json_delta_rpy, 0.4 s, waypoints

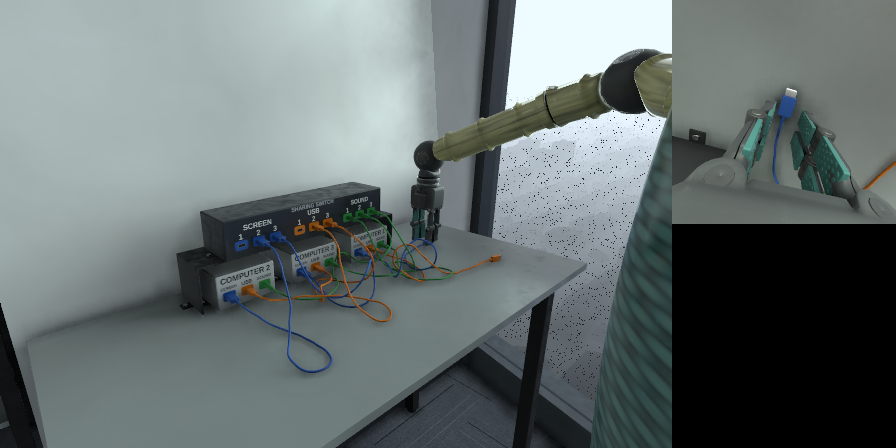R 901 -466 36, 1 0 -100, -99 -16 -1, 32. Camera 79 353 430, 81 -50 -30, -53 -85 -2

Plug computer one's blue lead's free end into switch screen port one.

{"arm": {"position": {"x": 1.3, "y": -0.2, "z": -19.9}}}
